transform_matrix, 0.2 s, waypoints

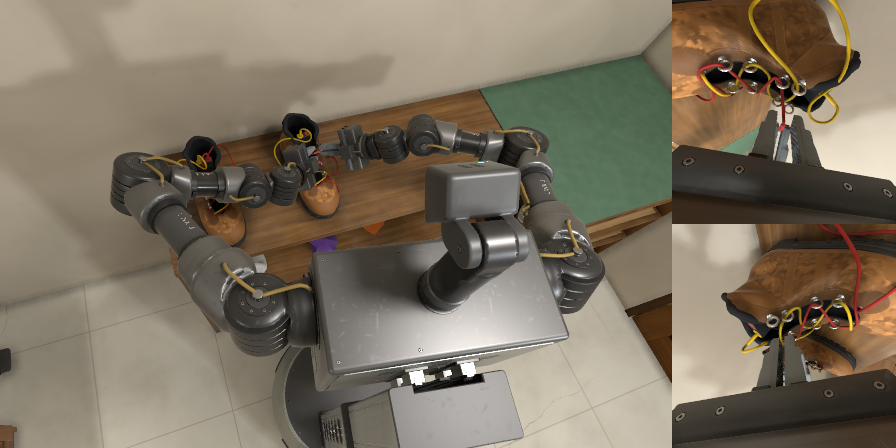R 583 58 184, 40 70 -59, -65 -23 -72, 4. L 569 96 184, 73 -45 -52, 65 23 72, 18. Base. Camera -100 242 1196, 41 -16 -90, -16 -98 10
right matrix: 0.643 -0.654 0.398 0.583 -0.672 -0.233 0.703 0.058 -0.367 -0.720 -0.590 0.184; gripper: 0.004
left matrix: 0.203 0.654 0.729 0.569 0.863 0.233 -0.448 0.096 -0.463 0.720 -0.517 0.184; gripper: 0.018
base: 0.000 0.000 0.000

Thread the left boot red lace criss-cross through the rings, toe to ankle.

right matrix: 0.644 -0.654 0.397 0.583 -0.671 -0.233 0.704 0.058 -0.368 -0.720 -0.588 0.185; gripper: 0.000
left matrix: 0.203 0.654 0.729 0.570 0.863 0.232 -0.448 0.096 -0.462 0.720 -0.517 0.184; gripper: 0.000
